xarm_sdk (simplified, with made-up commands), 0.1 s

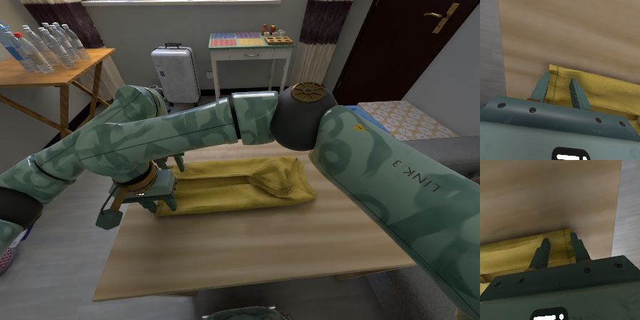R 427 170 24, 0 -1 -100, 0 100 -1, 40. L 554 167 23, 1 0 -100, 1 -100 0, 40. Base. Head -6 49. Camera 229 -8 410, 66 -6 -75, -10 -100 0
right.set_servo_cartesian([427.0, 170.1, 24.1, -179.6, -0.1, -179.9])
right.set_gripper_position(309)
left.set_servo_cartesian([554.3, 166.8, 22.9, 179.8, -0.4, 0.4])
left.set_gripper_position(305)
base.move(0.0, 0.0, 0.0)
head.move(-5.6, 48.8)

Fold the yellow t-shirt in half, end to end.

right.set_servo_cartesian([427.3, 169.1, 16.9, -179.6, -0.1, -179.9])
left.set_servo_cartesian([553.7, 165.5, 15.0, 179.7, -0.4, 0.4])
base.move(0.1, -0.1, 0.0)
